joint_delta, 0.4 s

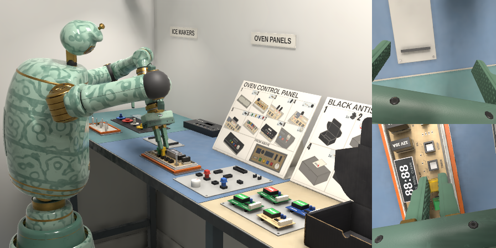R joints 119 26 -104 122 -132 122 119, 430 -147 65, 16 -37 -92, -92 -38 0, 13. L joints 98 65 -63 128 -102 103 -52, 405 192 152, 3 -41 -91, -100 -7 0, 110. Torso joints 228. Base. Camera 228 -1875 556, 16 96 -23, 99 -16 0

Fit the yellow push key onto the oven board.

R488498494498490493507494 B500500500
